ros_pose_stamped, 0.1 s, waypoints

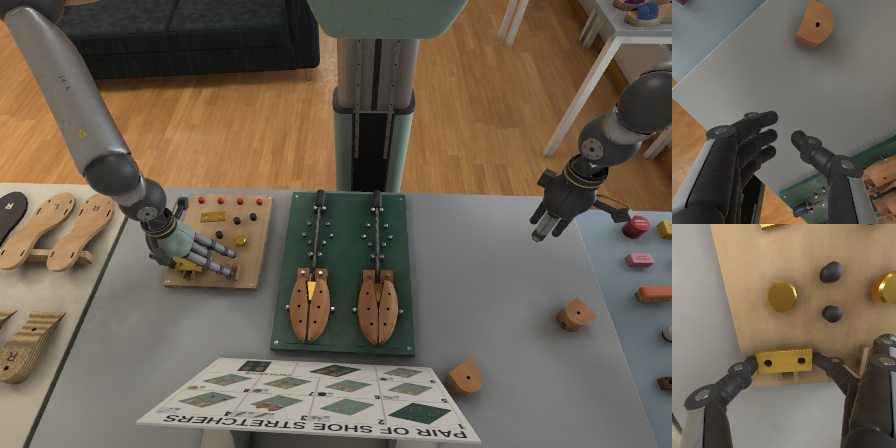R 415 -414 18, 0 0 -100, 0 100 0, 58, tips 0 -38 145, 23 99 132, 0 38 147, -23 99 132. L 373 325 137, 0 1 -100, 77 -63 0, 15, tips 0 17 145, 23 -16 147, 0 -15 147, -23 -15 147. Base. Camera 814 -42 775, -57 -5 -82, -5 100 -2
right_pose: {position: {x: 0.4149, y: -0.4135, z: 0.0176}, orientation: {x: 0.001, y: -1.000, z: -0.001, w: 0.001}}
right_gripper: {position: 0.0583}
right_thumb: {thumb_x: 0.0000, thumb_y: -0.0380, thumb_z: 0.1452}
right_index: {index_x: 0.0230, index_y: 0.0994, index_z: 0.1321}
right_middle: {middle_x: 0.0000, middle_y: 0.0380, middle_z: 0.1465}
right_ring: {ring_x: -0.0230, ring_y: 0.0994, ring_z: 0.1321}
left_pose: {position: {x: 0.3731, y: 0.3252, z: 0.1372}, orientation: {x: -0.904, y: -0.427, z: -0.002, w: 0.002}}
left_gripper: {position: 0.0149}
left_thumb: {thumb_x: 0.0000, thumb_y: 0.0172, thumb_z: 0.1449}
left_index: {index_x: 0.0230, index_y: -0.0158, index_z: 0.1469}
left_middle: {middle_x: 0.0000, middle_y: -0.0154, middle_z: 0.1471}
left_ring: {ring_x: -0.0230, ring_y: -0.0155, ring_z: 0.1470}
base: {forward: 0.0000, left: 0.0000, turn_left: 0.000}

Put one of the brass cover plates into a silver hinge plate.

right_pose: {position: {x: 0.4150, y: -0.4136, z: 0.0169}, orientation: {x: 0.001, y: -1.000, z: -0.001, w: 0.001}}
right_gripper: {position: 0.0419}
right_thumb: {thumb_x: 0.0000, thumb_y: -0.0210, thumb_z: 0.1412}
right_index: {index_x: 0.0230, index_y: 0.0934, index_z: 0.1371}
right_middle: {middle_x: 0.0000, middle_y: 0.0120, middle_z: 0.1405}
right_ring: {ring_x: -0.0230, ring_y: 0.0934, ring_z: 0.1371}
left_pose: {position: {x: 0.3730, y: 0.3251, z: 0.1369}, orientation: {x: -0.904, y: -0.427, z: -0.002, w: 0.002}}
left_gripper: {position: 0.0147}
left_thumb: {thumb_x: 0.0000, thumb_y: 0.0171, thumb_z: 0.1449}
left_index: {index_x: 0.0230, index_y: -0.0155, index_z: 0.1468}
left_middle: {middle_x: 0.0000, middle_y: -0.0153, middle_z: 0.1470}
left_ring: {ring_x: -0.0230, ring_y: -0.0160, ring_z: 0.1470}
base: {forward: 0.0001, left: -0.0001, turn_left: 0.000}
